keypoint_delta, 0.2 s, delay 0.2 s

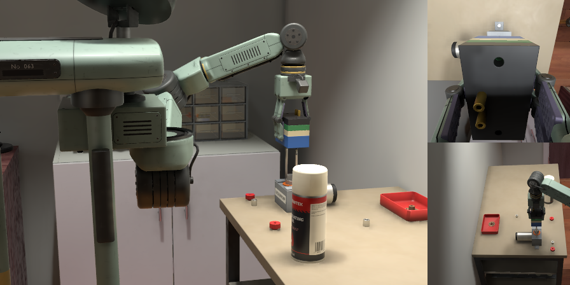R 202 282 1522, 0 100 0, -98 0 -21, 56. Base. Camera 486, 0 20 98, 100 1 0

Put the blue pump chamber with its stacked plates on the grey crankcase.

R499515499491500499510500502
